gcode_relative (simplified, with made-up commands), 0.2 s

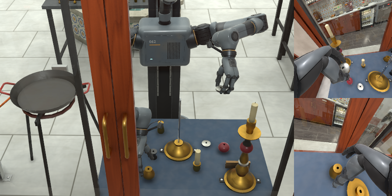R 790 -101 79, 16 27 -95, 86 -51 0, 89, tips 16 -6 124, 28 99 125, 6 100 125, -13 40 67. L 590 234 352, 11 -29 -95, -94 -35 0, 36, tips 16 -19 123, 26 -71 125, 6 -72 125, -14 -43 56. Base. Camera 1890 -47 1314, -79 -3 -61, -1 100 -3

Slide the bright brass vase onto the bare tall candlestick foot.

T1 G91 G1 X1.5 Y3.5 Z-16.2 A0.0 B0.0 C0.0 S71.4
T1 M100 (thumb) -0.4 9.2 0.0
T1 M100 (index) -0.8 -10.7 0.0
T1 M100 (middle) 0.0 -10.8 0.2
T2 G91 G1 X0.0 Y0.0 Z0.0 A0.0 B0.0 C0.0 S20.7
